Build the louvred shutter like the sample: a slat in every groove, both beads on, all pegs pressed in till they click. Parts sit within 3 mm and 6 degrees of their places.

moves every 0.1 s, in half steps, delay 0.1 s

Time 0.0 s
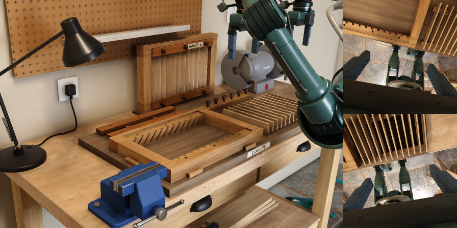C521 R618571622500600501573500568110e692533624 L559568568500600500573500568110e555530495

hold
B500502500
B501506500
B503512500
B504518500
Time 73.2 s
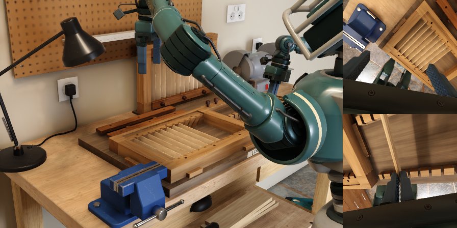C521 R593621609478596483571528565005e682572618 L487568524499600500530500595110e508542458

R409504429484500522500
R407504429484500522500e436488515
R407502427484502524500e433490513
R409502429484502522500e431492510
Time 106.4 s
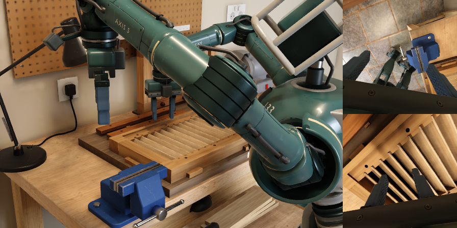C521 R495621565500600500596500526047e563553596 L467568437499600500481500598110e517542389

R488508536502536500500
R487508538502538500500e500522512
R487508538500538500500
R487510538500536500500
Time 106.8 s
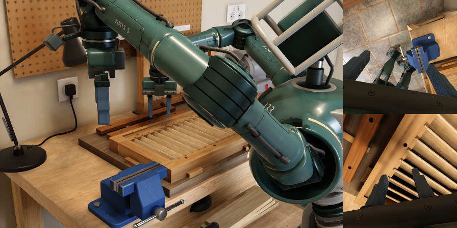C521 R493623574500600501600500497047e563557598 L467568437499600500481500598110e517542389

R485508538500536502500
R485508540500538502500
R485510542500538500500e495518505
R485510542502538500500e493522507
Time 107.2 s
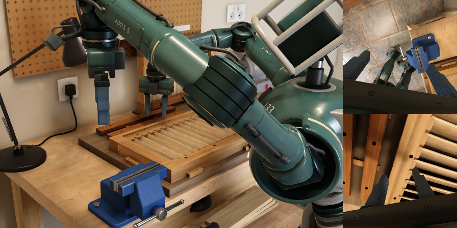C521 R489624583500600500595500469047e563560599 L467568437499600500481500598110e517542389

R487508542502538500500
R487508542500536500500
R484510544500536500500
R482510544500536500500
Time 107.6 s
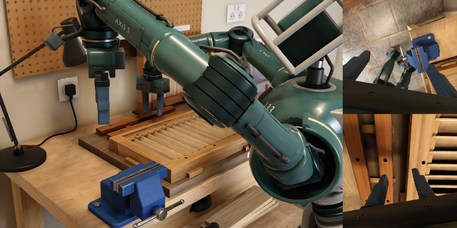C521 R486626592500600500582500443047e561563600 L467568437499600500481500598110e517542389

R485508538500530500500
R491506527502522500500
R496502513502512500500
hold
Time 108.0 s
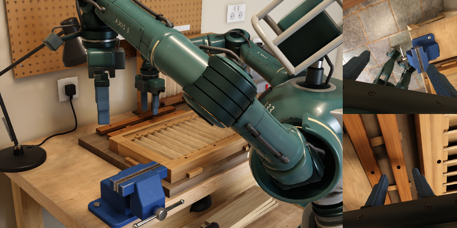C521 R484628599500600501569500427047e559565599 L467568437499600500481500598110e517542389

R500500500
hold
R500504500
R500516500
R500532500
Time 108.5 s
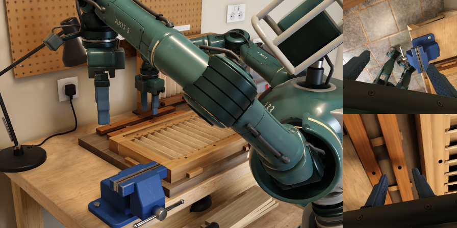C521 R484629599500600501568501427047e559566599 L467568437499600500481500598110e517542389

R500540502e501526508
R500540502e501526508
R500534500e501522506
R500524500e500510502
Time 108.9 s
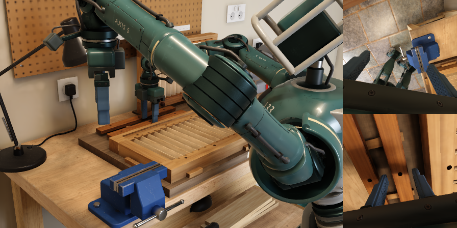C521 R483637600500600501568501427047e558570600 L467568437499600500481500598110e517542389

R500512500
hold
hold
R500500500500500502460
R500500500500500502460
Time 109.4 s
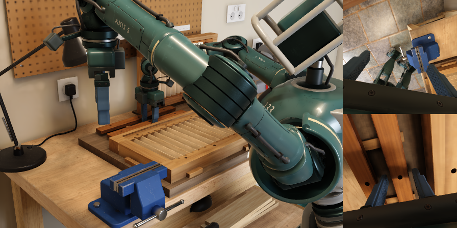C521 R483639600500600501568501427047e558571601 L467568437499600500481500598110e517542389

R502500500500500500460
R500500500500500500466
hold
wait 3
R500476500
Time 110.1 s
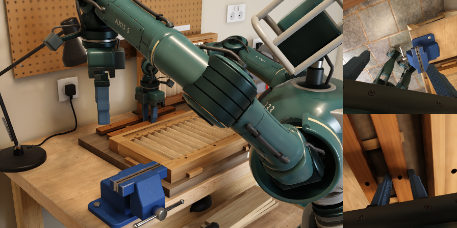C521 R483639600499600501568501427033e558571601 L467568437499600500481500598110e517542389

R502450498
R512434488500500500500
R525438474500500498500
R545460453
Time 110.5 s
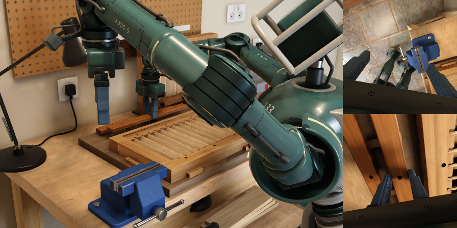C521 R485631599499600501568501427033e560568601 L467568437499600500481500598110e517542389

R565486432
R574498426
R574500426500500498500e545484512
R574500424e537484509
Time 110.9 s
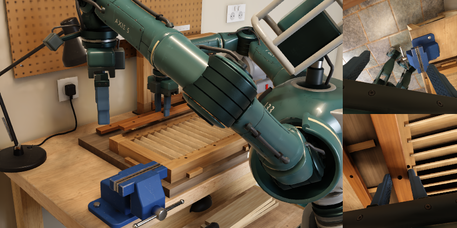C521 R497625586499600502568502427033e570564604 L467568437499600500481500598110e517542389

R572500423e531490507
R572500423e526492504
R574500424498500498500e520490501
R574500426e514488498
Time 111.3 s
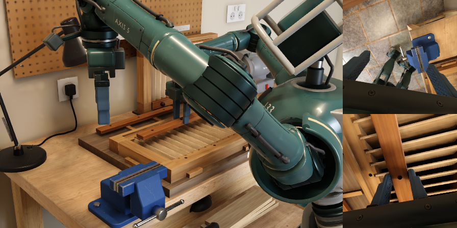C521 R513626569500600502568502427033e578561606 L467568437499600500481500598110e517542389

R574500426500500498500
R574500426
R569500429500500498500
R552512446
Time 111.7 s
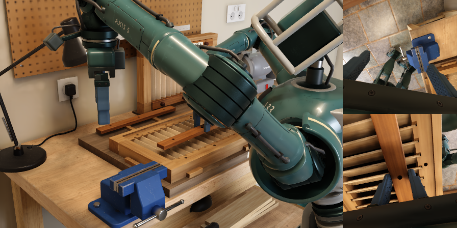C521 R529626553500600503568502427033e580558605 L467568437499600500481500598110e517542389

R530522469e486492489
R513518486
hold
hold
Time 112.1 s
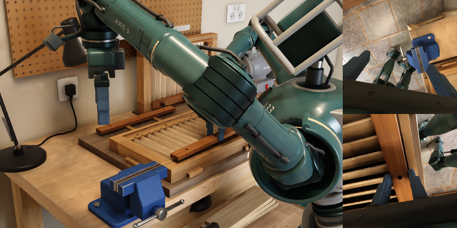C521 R537629545501600503568502427033e578556604 L467568437499600500481500598110e517542389

hold
hold
R498508498
R498516498
R497512495
